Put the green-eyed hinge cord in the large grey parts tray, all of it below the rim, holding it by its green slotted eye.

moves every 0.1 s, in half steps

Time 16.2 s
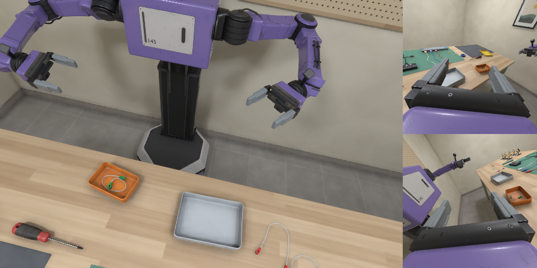C552 R403629398597507478477524406094e350622494 L551616361420507440440502580094e609608477

L500500500500500500497
L489506496502498498500
L472514491507496495494
L442528483515492491500
L413540474520488488492
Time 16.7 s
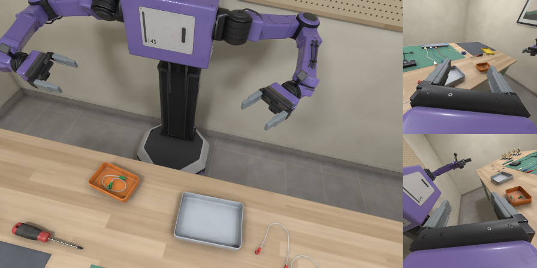C552 R403629398597507478477524406094e350622494 L545619360422513439438500578077e610606475

L409542473522486486500
L424536478518488486500
L446526484514490489500
L455522489511492492500e500466451
L457520490511492494500e499464451
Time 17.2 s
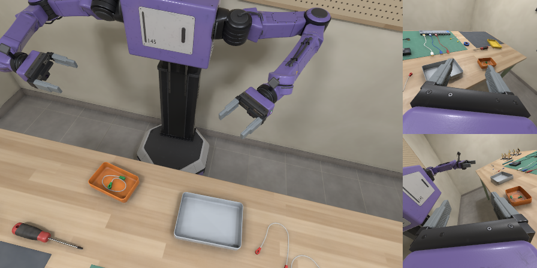C552 R403629398597507478477524406094e350622494 L530626355429527435432496573077e612597462

L457520488511494494500e496454448
L466516491509496494500e493452456
Le492462471
hold
Le495480497
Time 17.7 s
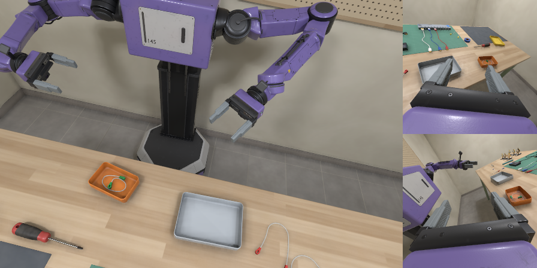C552 R402629398597507478477524406094e350622494 L524629354431532435430495571077e611589454

hold
Le495480497
hold
Le495482497
hold
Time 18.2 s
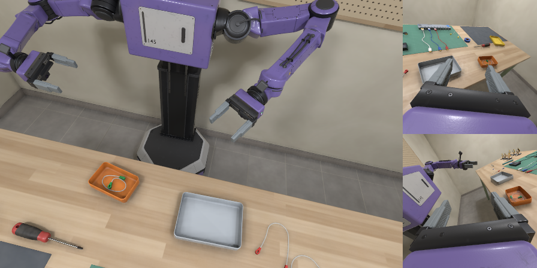C552 R402629398597507478477524406094e350622494 L524629354431532435430495571077e610585454

Le495484497
Le495484497
Le495484497
Le493482495
Le493478495
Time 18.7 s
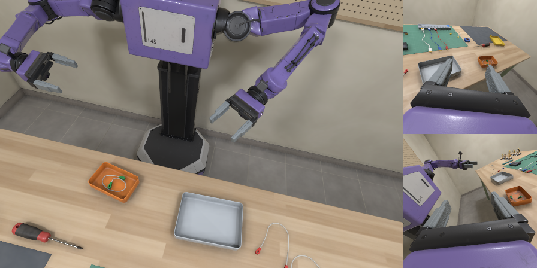C552 R403629398597507478477524406094e350622494 L525629354431532435430495571077e609582453

Le491472496
Le489468494
Le482460491
L496500499500498500493e481460487
L484508493504496497500e505518485
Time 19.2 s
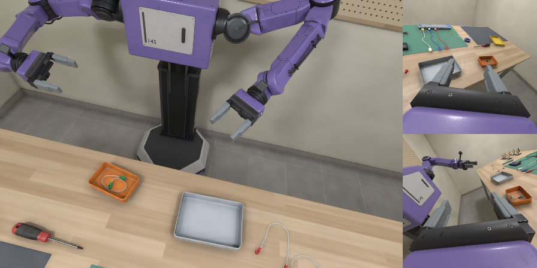C552 R403629398597507478477524406094e350622494 L524629354432533435430495571070e606575451

L467518490509494494500e535602481
L453524487513492493500e542652467
L444526487515494491500e524642446
L435530482516490489493e501618422
L413540474522486486500e477622382
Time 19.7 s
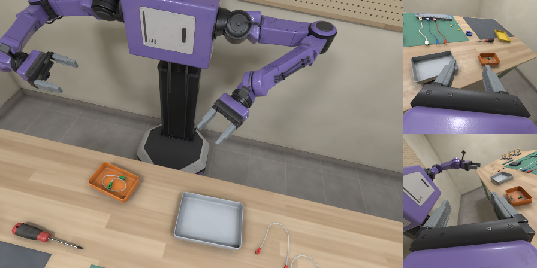C552 R403629398597507478477524406094e350622494 L513635351438543435425493566063e611599442

L390552469529480480493e443630346
L375556466532480477500e409620326
L371560466534478477492e376596329
L371562468534478477500
L370560471532478477493
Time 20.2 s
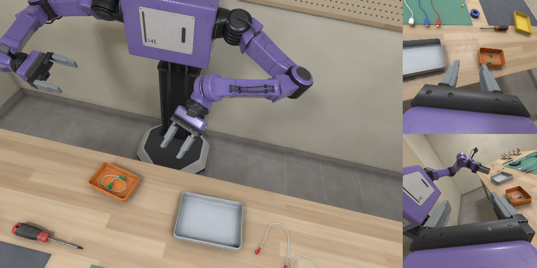C552 R403629398597507478477524406094e350621494 L486648343456568440415491552041e591623408

L372560470532478475500
L372560470532478475493
L374560470532480477500
L376558471533480479494
L382554472531482480500
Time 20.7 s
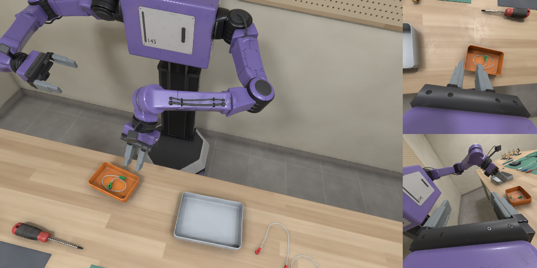C552 R403629398597507478477524406094e350621494 L458661336478586455407496537028e554623387

L395546476525482483497
L419536483520486488500
L447524488513490491500
L475514495
L493506495
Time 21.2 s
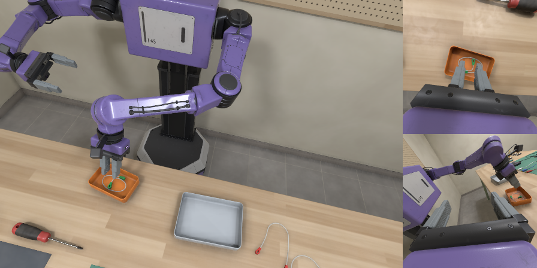C552 R402629398597507478477524406094e350621494 L444667333490593464404501529025e527619386

hold
hold
hold
hold
L495516497498504502500e499520504
L489534496496506503500
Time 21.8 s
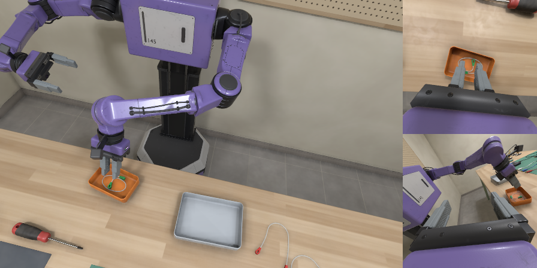C552 R402629398597507478477524406094e350621494 L444667333489593464404500529025e527620386

L482554493495508503500
L478560492495508503500
L478562490494508501500
L482554489494506501500
L487544488496504501500
